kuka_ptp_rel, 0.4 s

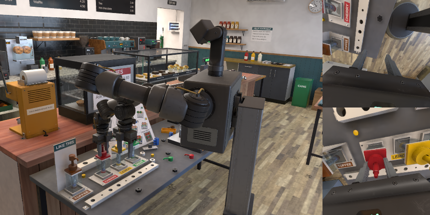R joints 82 -19 -141 24 -57 40 -20, 646 -32 159, -1 1 -100, -21 -98 -1, 41. L joints 105 15 -116 122 -64 1 -88, 418 121 275, 0 0 -100, -98 21 0, 53. Torso joints 912. Base. Camera -165 1132 856, 36 -89 -29, -92 -38 3

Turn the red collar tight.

R: PTP_REL {A1 0.16, A2 0.07, A3 -0.36, A4 0.47, A5 0.67, A6 0.23, A7 45.48}
R: GRIP(36.2)
L: PTP_REL {A1 0.07, A2 -0.04, A3 0.05, A4 0.05, A5 -0.03, A6 0.06, A7 0.09}
